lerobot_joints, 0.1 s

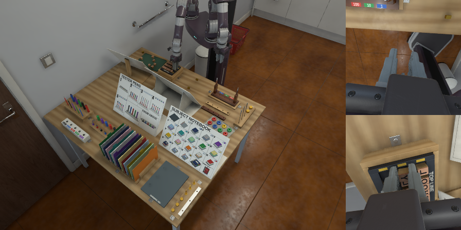R joints -50 47 25 76 -6 25 -62, 381 174 94, 12 7 -99, 88 45 14, 19. L joints 72 -3 20 129 -1 34 -50, 138 431 269, -1 0 -100, 35 -94 -1, 23. Torso joints 794. Base. Camera 1013 1646 1420, -24 -59 -77, -91 41 -3
{"right_j1.pos": -49.6, "right_j2.pos": 46.5, "right_j3.pos": 25.0, "right_j4.pos": 75.9, "right_j5.pos": -6.1, "right_j6.pos": 24.9, "right_j7.pos": -62.1, "right_grip.pos": 20, "left_j1.pos": 71.6, "left_j2.pos": -2.9, "left_j3.pos": 20.0, "left_j4.pos": 128.7, "left_j5.pos": -1.3, "left_j6.pos": 34.2, "left_j7.pos": -50.4, "left_grip.pos": 25, "t1.pos": 794.5, "forward.pos": 0.0, "left.pos": 0.0, "turn_left.pos": 0.0}

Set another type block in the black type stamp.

{"right_j1.pos": -49.8, "right_j2.pos": 46.9, "right_j3.pos": 24.8, "right_j4.pos": 75.6, "right_j5.pos": -5.8, "right_j6.pos": 25.7, "right_j7.pos": -62.2, "right_grip.pos": 14, "left_j1.pos": 71.6, "left_j2.pos": -2.9, "left_j3.pos": 20.0, "left_j4.pos": 128.7, "left_j5.pos": -1.3, "left_j6.pos": 34.2, "left_j7.pos": -50.4, "left_grip.pos": 25, "t1.pos": 794.5, "forward.pos": 0.0, "left.pos": 0.0, "turn_left.pos": 0.0}
